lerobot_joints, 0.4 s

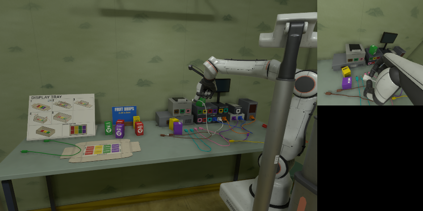R joints -30 -14 105 -51 71 63, 545 184 1082, 21 27 -94, 79 -62 0, 2, tips 26 49 154, 26 82 157, 9 64 89, -15 61 79, -31 59 72. Torso joints 344. Base. Camera -563 670 1391, 94 -21 -27, -21 -98 1
{"j1.pos": -29.8, "j2.pos": -14.3, "j3.pos": 105.0, "j4.pos": -50.9, "j5.pos": 71.5, "j6.pos": 63.5, "grip.pos": 2, "thumb_x.pos": 25.7, "thumb_y.pos": 49.3, "thumb_z.pos": 153.6, "index_x.pos": 26.3, "index_y.pos": 82.0, "index_z.pos": 156.5, "middle_x.pos": 9.1, "middle_y.pos": 63.6, "middle_z.pos": 89.0, "ring_x.pos": -14.7, "ring_y.pos": 61.3, "ring_z.pos": 78.9, "little_x.pos": -31.2, "little_y.pos": 59.4, "little_z.pos": 71.8, "t1.pos": 344.3, "forward.pos": 0.0, "left.pos": 0.0, "turn_left.pos": 0.0}

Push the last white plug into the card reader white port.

{"j1.pos": -24.4, "j2.pos": -12.1, "j3.pos": 91.9, "j4.pos": -55.2, "j5.pos": 85.9, "j6.pos": 53.2, "grip.pos": 0, "thumb_x.pos": 28.5, "thumb_y.pos": 73.3, "thumb_z.pos": 140.7, "index_x.pos": 30.6, "index_y.pos": 58.1, "index_z.pos": 141.5, "middle_x.pos": 9.1, "middle_y.pos": 63.7, "middle_z.pos": 88.9, "ring_x.pos": -15.1, "ring_y.pos": 61.9, "ring_z.pos": 78.5, "little_x.pos": -30.5, "little_y.pos": 59.3, "little_z.pos": 71.8, "t1.pos": 344.3, "forward.pos": 0.0, "left.pos": 0.1, "turn_left.pos": 0.0}
